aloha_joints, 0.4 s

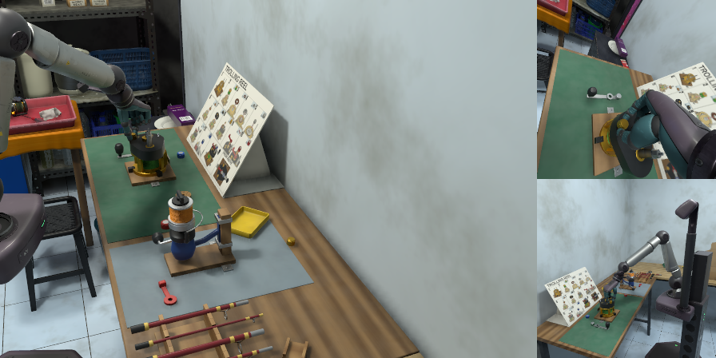R joints -26 21 32 104 4 23 -24, 324 438 128, 1 1 -100, 28 96 1, 9, tips 16 30 124, 15 64 127, 6 44 69, -10 41 63, -21 41 57. Torso joints 575. Base. Camera 639 -1053 794, 5 88 -48, 100 -5 3
[-0.462, 0.358, 0.556, 1.818, 0.073, 0.395, -0.423, 0.10, 0.016, 0.030, 0.124, 0.015, 0.064, 0.127, 0.006, 0.044, 0.069, -0.010, 0.041, 0.063, -0.021, 0.041, 0.057, 0.575, 0.000, 0.000, 0.000]

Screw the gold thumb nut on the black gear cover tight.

[-0.463, 0.358, 0.555, 1.818, 0.072, 0.395, -0.422, 0.06, 0.001, 0.033, 0.124, 0.029, 0.060, 0.126, 0.006, 0.044, 0.068, -0.010, 0.041, 0.062, -0.021, 0.041, 0.056, 0.575, 0.000, 0.000, 0.000]
